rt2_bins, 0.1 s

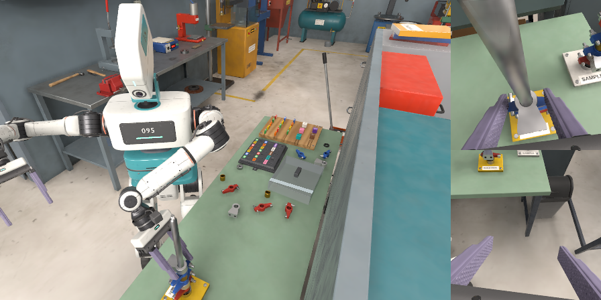R 389 -371 255, 42 41 -81, 70 -72 0, 110. L 582 116 167, 35 48 -81, 81 -59 0, 60. Base. Camera 1045 201 917, -81 9 -58, 11 99 0

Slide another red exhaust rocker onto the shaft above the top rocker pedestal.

0 128 128 128 128 128 128 36 125 124 132 128 128 128 135 128 128 128
